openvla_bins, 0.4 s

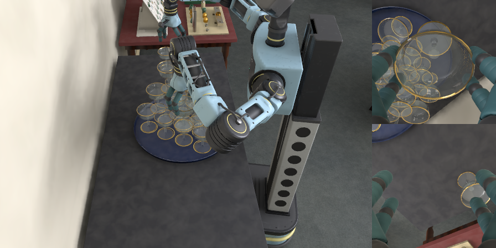R -66 -397 1606, 2 73 68, -86 -33 38, 91, tips 18 -53 131, 19 54 131, -19 53 131, -19 -54 132. L -8 -70 1176, 0 73 68, -76 44 -47, 70, tips 18 43 131, 19 -43 131, -19 -43 132, -19 43 131. Base. Camera 1080, -1 -73 -69

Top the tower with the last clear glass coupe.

112 119 201 129 128 128 208 128 128 128 128 128 128 128 128 128 128 128 128 140 74 160 129 134 134 127 128 128 128 128 128 128 128 128 128 128 128 128 128 128 128
